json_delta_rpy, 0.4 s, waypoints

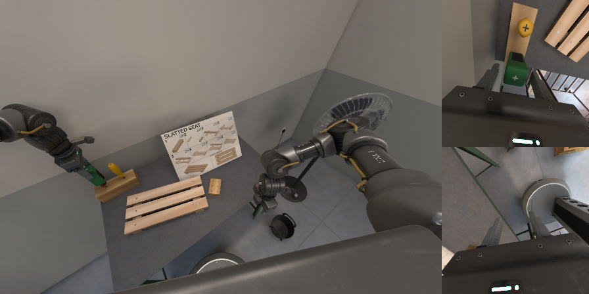R 348 -237 82, 0 0 -100, -99 -17 0, 57. L 580 502 215, 0 0 -100, -91 -42 0, 66. Base. Camera 128 -13 771, 66 -12 -75, -17 -98 0

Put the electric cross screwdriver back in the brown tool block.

{"right": {"position": {"x": -0.1, "y": -0.3, "z": 0.0}}, "left": {"position": {"x": -0.7, "y": -0.4, "z": 61.2}, "rotation": {"roll": 0.0, "pitch": 0.1, "yaw": 0.0}}}
